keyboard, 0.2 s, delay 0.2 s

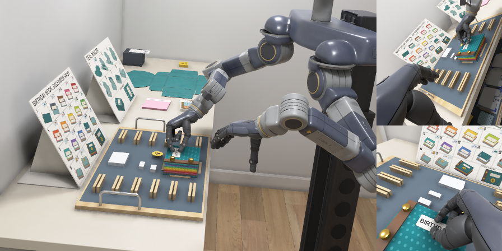R 13 692 1698, 1 87 -49, -100 0 -1, 2, tips 16 35 124, 16 59 125, 6 44 70, -10 41 63, -21 39 57. L 169 556 1345, -18 97 18, 70 26 -67, 96, tips 15 12 123, 21 -106 124, 4 -106 125, -13 -107 122, -28 -104 102. Base. Camera 763, 2 34 94, 100 -7 0

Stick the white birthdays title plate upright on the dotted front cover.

R> w1 z5
